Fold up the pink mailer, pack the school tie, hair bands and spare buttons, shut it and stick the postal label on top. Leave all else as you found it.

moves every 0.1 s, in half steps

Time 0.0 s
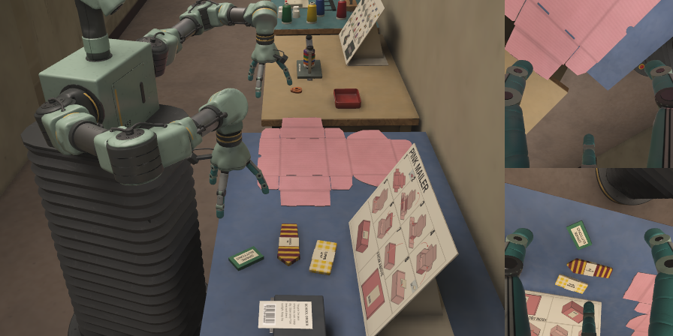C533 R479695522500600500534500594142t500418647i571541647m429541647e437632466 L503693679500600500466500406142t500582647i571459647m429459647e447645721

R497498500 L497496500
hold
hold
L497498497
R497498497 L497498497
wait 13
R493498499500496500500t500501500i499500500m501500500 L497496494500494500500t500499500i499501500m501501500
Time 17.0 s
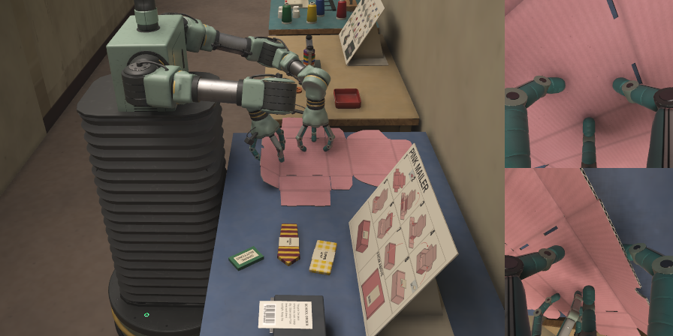C533 R509734630529596498457515589070t500458644i539523645m464521644e508652569 L543741656500600499505501600067t500542644i536479644m464479644e507679717

R541482498502500530500
R538484498502500530500i496497499
R538488498502500533500i494496499 Li515490503
R537492500503500534500i492495499 Lt500500501m496501502
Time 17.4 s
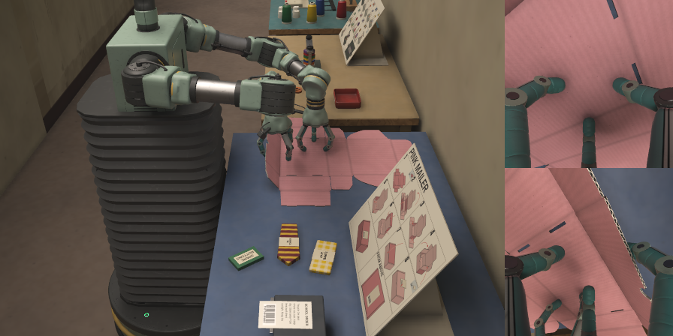C533 R514732629512599498455507589072t500458644i542525645m464521644e507651564 L543741656500600499505501600067t500542644i536479644m464479644e507679717

R537496500503500534500i491494499
R540498500503500537500i489493499
R544506498503500540500i488493499
R547514498502500544500i487493498 Lm496501501
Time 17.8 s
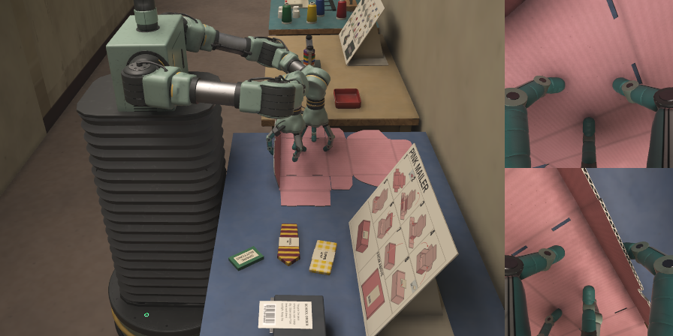C533 R519732629490599500455495589071t500458644i541523645m464521644e507652564 L543741656501600499505501600067t500542644i536479644m464479644e507679717

R547522498502500544500i487493498
R547526498503500542500i487493498 Li515490502
R544526498503500534500i488493498
R540526500503500525500i489494498
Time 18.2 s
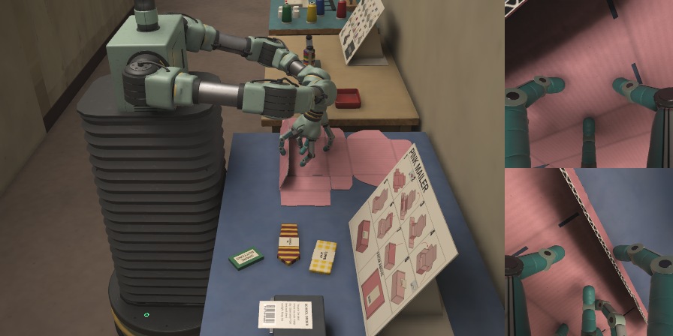C533 R526735629467594502458483589067t500458644i536520644m464521644e508657572 L543741656500600499505501600067t500541644i536479644m464479644e507679717

R535522498502500516500 Li516490502
R531522500500500508500 Lm495501501
R521522498
R513524498499500501500i492497499
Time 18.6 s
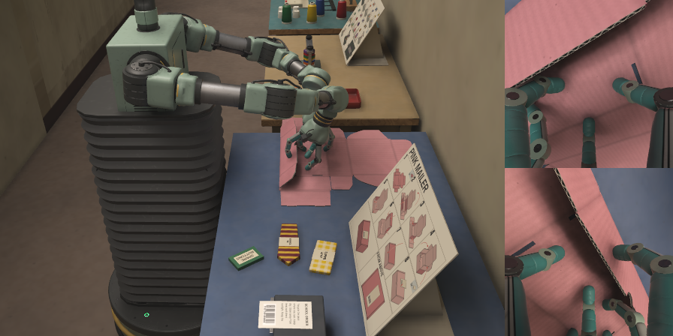C533 R530738629461592502459480589068t500458644i537520644m464521644e509660579 L543741656500600499505501600067t500541644i536479644m464479644e507679717

R507528499 Lm495500501
R504532499
R501530499i488495499 Lt500501501
Rt500499501i486495499
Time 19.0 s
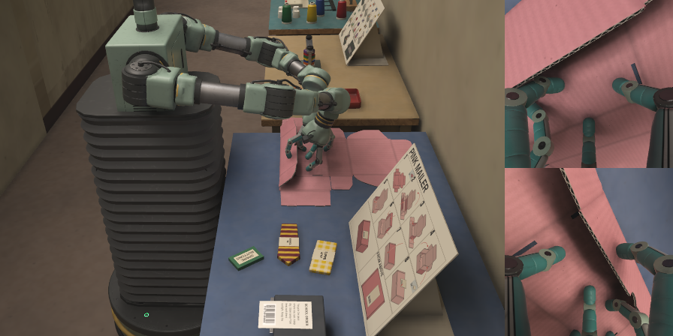C533 R531739629460592503460480589069t500459643i540522644m465522644e509661580 L543741656500600499505501600067t500541644i536479644m464479644e507679717

hold
Ri485494499
Ri484494499m498499500
Rt500498502m498498501
R499528499t500497502i483494499 L494512509t500495495i497502492m506504491
R497530497i482493499m497498501 L492472520497502500500t500490491i491506489m510506489
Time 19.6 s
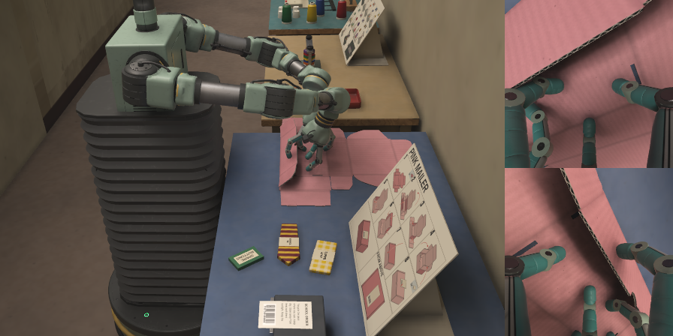C533 R531739629460592502460481590069t500459644i540522644m465522644e509661581 L543742657499600499505501600062t500539641i533478641m467482640e507679717

R494530497i481493499 L491442547492502500500t500487492i494505499m507503499
L488422584486502497500t500488495i486511495m514508496
Rt500495502i481493499m496496501 L487434616482500499500t500484493i478514489m522512489
R494530497i481493498 L489454634480500500500t500486493i476514484m523513484
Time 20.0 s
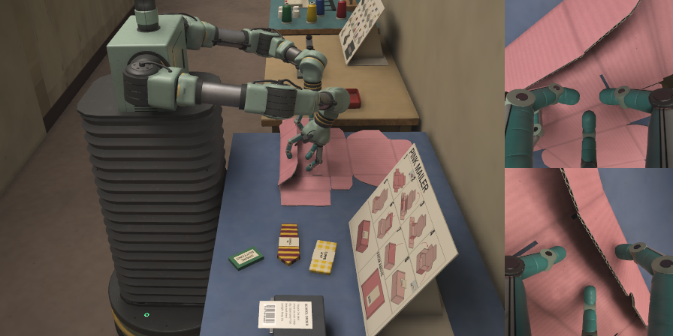C533 R531739629461592502459481589068t500459644i538522644m465522644e509661580 L541731670500600492505508600018t500519632i514492631m486492631e504675731

Rt500495502i481493498 L490470639482500502500t500512503i508496499m492495499
Ri481493498m496497501 L489482640483502500500t500512502i514492504m486492504
Rt500495501i480493498 L487502636487500502500t500505501i511494505m489494505
L485524633490500502500t500502499i508495502m492496502
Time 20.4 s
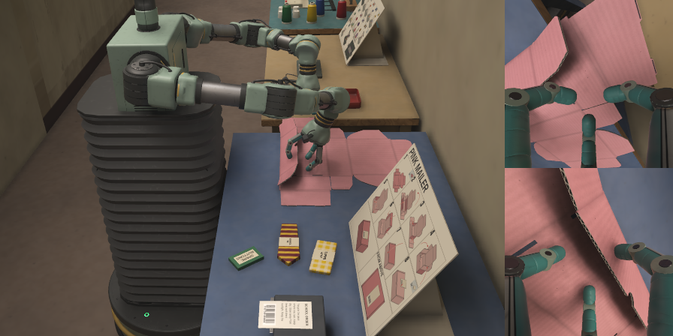C533 R531739629460592502459481589068t500459644i538521644m464521644e509661580 L539729694500598482505518598035t500527633i522488632m478488632e491673751

Rm495497501 L486552618i505497501
Ri480494497 L487578599
L489582568t500501499
Rt500495502 L495566537
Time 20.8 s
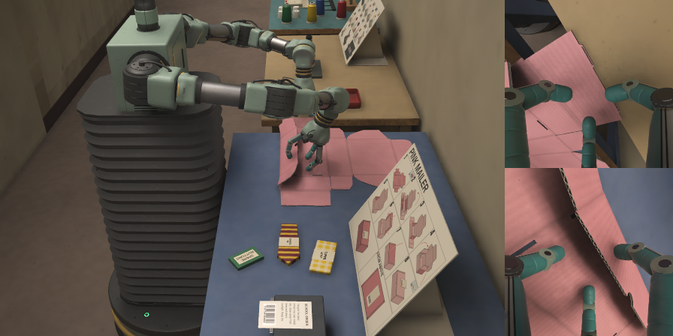C533 R531739629460592502459480589068t500458644i538521644m464521644e509661580 L537741710499598480505520598044t500530633i526485633m474485633e481676760

Ri480494497 L499538510
Ri479494497 L500516492
Rm495498501 L500504480
Ri479495496 L498502473t500501501
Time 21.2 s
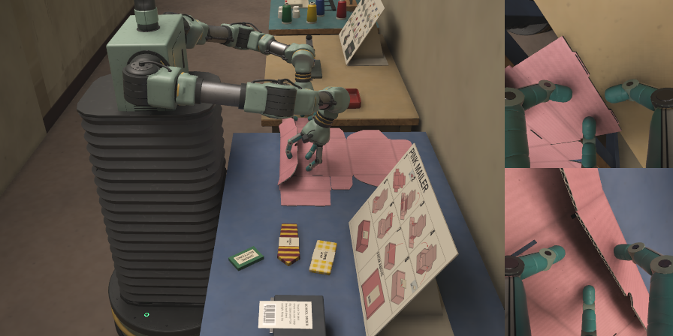C533 R531739629461592502459481589068t500458644i538521644m464521644e509661580 L537744709499598481505519598044t500530632i526485633m474485633e480678760

R497532497 L498500467
R496532501m494498501 L498500467
Rt500494501 L498500470
L498500476t500498501
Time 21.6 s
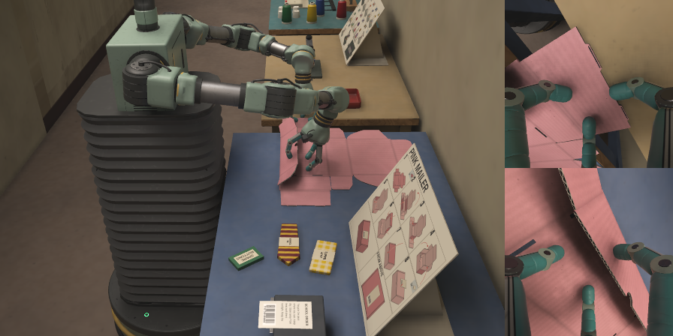C533 R530739629461592501459481589068t500457644i537519644m464519644e509661580 L537743706500598482505518598048t500536633i526485633m474485633e482678758

R497532500i479496496 L498500482496502501500t500495500
Rt500496501 L498496487490502502500t500492500
Ri478498497m494501502 L498492487484502502500t500490499
Rt500497502m493501502 L500488489482500502500t500488498
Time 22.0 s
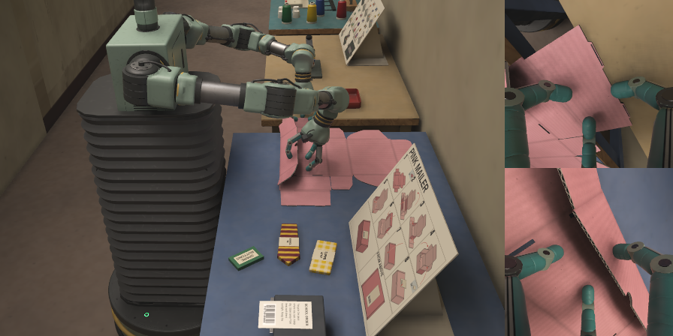C533 R530739630461592501459481589068t500457644i538519644m464519644e509661580 L537742706499597478505522597049t500537635i526485633m474485633e481678759

Rt500498502 L498484487484500502500t500487497
Ri478499497m493501502 L498478484484500502500t500486495
Rt500498501i477499496m493502502 L498470482t500484495
Rm492502502 L498464476t500483493
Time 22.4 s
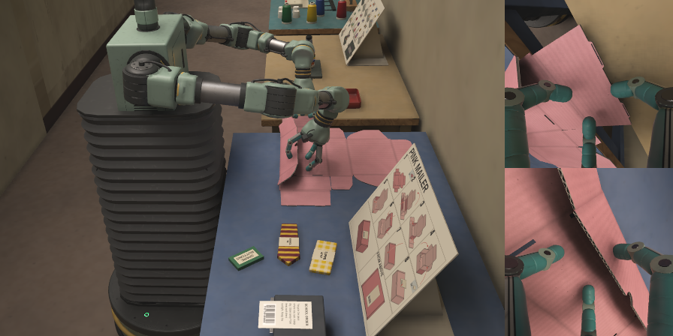C533 R531739629461592501459481589068t500457644i538519644m465520644e509661580 L537739706499596472504528596049t500537636i526485633m474485633e479678760

Rt500498501i477499496 L497460466500502500500t500482492
Rt500499501i477500496 L497460458507502501500t500482491
Rm492502502 L497462446514502500500t500482492
Ri476500496 L495468436518502501500t500483493
